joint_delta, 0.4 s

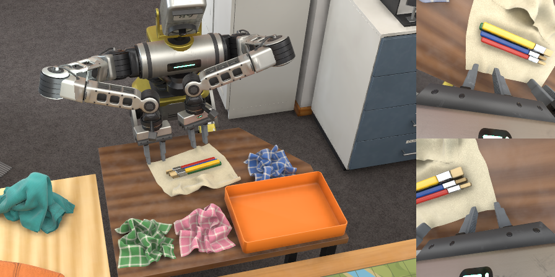R joints 120 48 -114 131 -87 74 -104, 364 -161 822, 20 1 -98, 6 -100 0, 38. L joints 121 10 -105 114 -77 75 -67, 344 -9 842, 21 6 -98, 25 -97 0, 33. Torso joints 234. Base. Camera 1727 -407 2164, -71 22 -67, 28 96 2

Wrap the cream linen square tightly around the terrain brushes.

R496496499499496497504500 L489517484531475481522505 B500500500
